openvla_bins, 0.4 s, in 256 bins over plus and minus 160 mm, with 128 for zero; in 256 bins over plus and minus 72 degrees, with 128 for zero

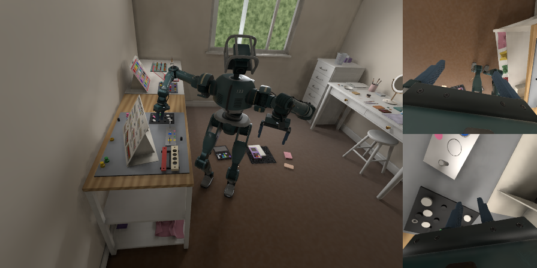R -319 -115 1532, -21 85 48, -57 30 -77, 34. L 354 22 1016, -7 81 59, -92 -29 28, 110. Base. Camera 906, 7 -81 -59

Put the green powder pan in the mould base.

124 84 190 141 92 116 79 128 128 128 128 128 128 255 128 128 128
